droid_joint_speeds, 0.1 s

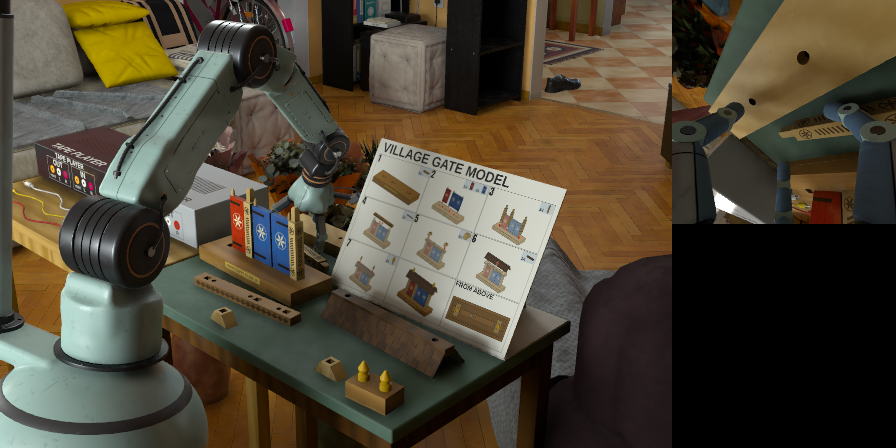R joints -4 39 86 34 39 152, 583 130 41, 16 37 -91, -98 -6 -20, 100, tips 0 -58 147, 50 29 146, -50 29 147. Torso joints 210. Base. Camera -877 -978 812, 76 53 -38, 57 -82 -1

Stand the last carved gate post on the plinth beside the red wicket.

[-0.04, -0.07, 0.14, 0.04, -0.08, -0.03, 0.30, 0.000, 0.000, 0.000, 0.000, 0.000, 0.000, 0.000, 0.000, 0.000, 0.000, 0.000, 0.000, 0.00]
